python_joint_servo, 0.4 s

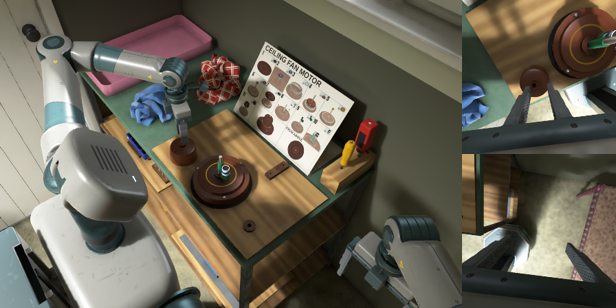R joints -30 125 36 127 -65 73 -127, 447 -335 245, 0 0 -100, 0 -100 0, 128. L joints 111 75 -112 128 -86 86 -146, 442 401 131, 0 0 -100, -31 -95 0, 38. Torso joints 658. Base. Camera 28 -390 1075, 40 51 -76, 79 -62 0
right.servo_j([-0.515, 2.188, 0.623, 2.216, -1.128, 1.272, -2.220])
right.gripper.move(0.128)
left.servo_j([1.942, 1.306, -1.947, 2.230, -1.504, 1.497, -2.549])
left.gripper.move(0.038)
torso.move(0.658)
base.move(0.000, 0.000, 0.000)

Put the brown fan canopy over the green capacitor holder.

left.servo_j([1.880, 1.328, -1.968, 2.212, -1.575, 1.450, -2.755])
